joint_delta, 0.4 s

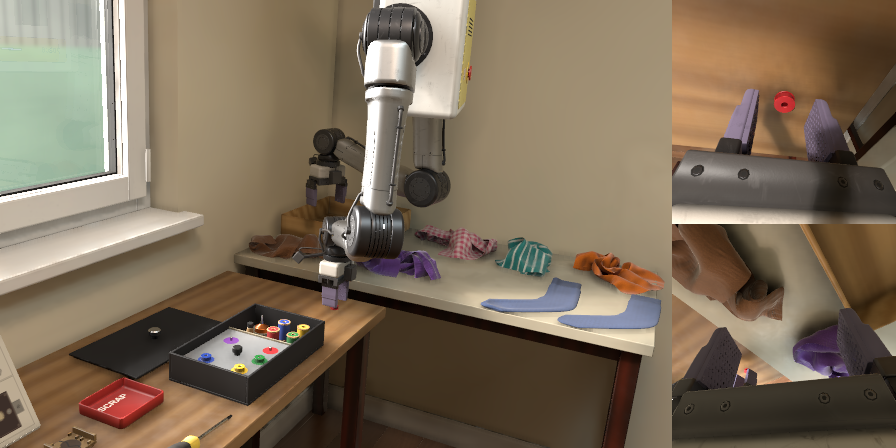R joints -12 -5 18 123 0 -110 20, 291 -312 197, 0 0 -100, -62 -78 -1, 94. L joints -3 15 -65 95 4 -80 53, 170 20 29, 0 0 -100, -21 -98 0, 46. Torso joints 621. Base. Camera -171 1535 638, 22 -94 -26, -97 -24 6

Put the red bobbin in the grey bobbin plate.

L501493500467498527497484 B500500500
